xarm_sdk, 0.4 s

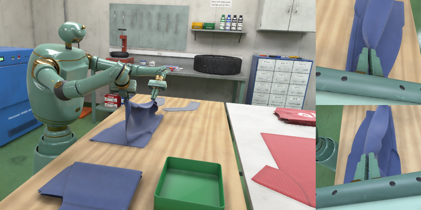R 592 -308 227, -9 74 -67, 99 13 1, 5. L 655 24 146, -9 -74 -67, -99 11 0, 5. Base. Camera 951 -1411 525, -17 94 -28, 98 20 5
right.set_servo_cartesian([591.8, -308.0, 227.1, 179.4, -47.8, 97.6])
right.set_gripper_position(36)
left.set_servo_cartesian([655.0, 24.3, 146.2, 179.8, -48.2, -96.3])
left.set_gripper_position(38)
base.move(0.0, 0.0, 0.0)

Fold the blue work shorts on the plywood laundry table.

right.set_servo_cartesian([587.9, -307.6, 224.9, 179.1, -47.1, 98.6])
right.set_gripper_position(0)
left.set_servo_cartesian([653.6, 25.1, 145.1, 180.1, -47.7, -97.2])
left.set_gripper_position(0)
base.move(-0.1, 0.1, 0.0)
